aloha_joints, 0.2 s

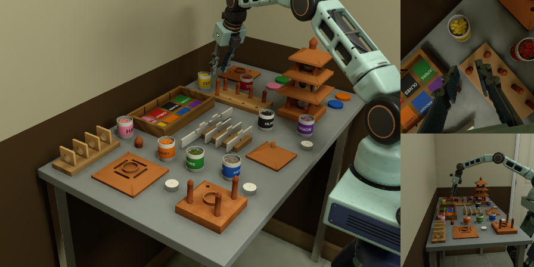R joints 27 56 -2 53 3 52 -2, 699 -347 126, 30 -15 -94, -45 -89 -1, 33. Torso joints 399. Base. Camera -94 974 748, 47 -72 -51, -82 -56 4
[0.468, 0.974, -0.032, 0.918, 0.047, 0.907, -0.035, 0.24, 0.399, 0.000, 0.000, 0.000]

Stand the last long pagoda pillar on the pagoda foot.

[0.466, 0.972, -0.033, 0.929, 0.046, 0.896, -0.033, 0.24, 0.399, 0.000, 0.000, 0.000]
